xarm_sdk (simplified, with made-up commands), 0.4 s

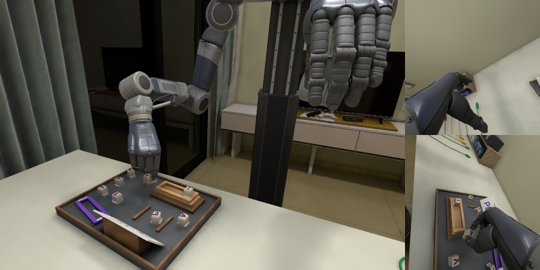R 427 -304 83, -8 -6 -100, 77 63 -10, 4, tips 15 33 124, 16 61 125, 6 44 68, -10 40 59, -21 39 54. L 582 35 354, 0 0 -100, -100 0 0, 96, tips 15 12 123, 21 -106 124, 4 -106 125, -13 -107 122, -28 -104 102. Base. Camera 910 -12 395, -90 -28 -34, -31 95 2
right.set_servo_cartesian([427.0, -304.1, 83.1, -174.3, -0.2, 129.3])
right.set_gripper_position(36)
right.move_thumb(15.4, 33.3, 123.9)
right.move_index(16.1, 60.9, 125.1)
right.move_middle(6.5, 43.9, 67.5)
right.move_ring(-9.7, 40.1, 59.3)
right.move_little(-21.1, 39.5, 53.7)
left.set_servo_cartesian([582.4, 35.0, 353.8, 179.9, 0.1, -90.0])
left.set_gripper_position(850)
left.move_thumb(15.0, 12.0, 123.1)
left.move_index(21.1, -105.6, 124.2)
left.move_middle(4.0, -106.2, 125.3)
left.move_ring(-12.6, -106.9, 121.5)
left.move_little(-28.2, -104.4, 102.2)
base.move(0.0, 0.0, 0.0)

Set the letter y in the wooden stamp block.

right.set_servo_cartesian([430.4, -277.2, 88.1, -171.8, 0.0, 113.0])
right.set_gripper_position(0)
right.move_thumb(17.0, 45.5, 120.3)
right.move_index(17.5, 49.1, 121.4)
right.move_middle(6.5, 43.9, 64.3)
right.move_ring(-9.8, 40.6, 57.6)
right.move_little(-21.1, 40.5, 52.0)
left.set_servo_cartesian([582.6, 34.8, 353.7, 179.9, 0.1, -90.0])
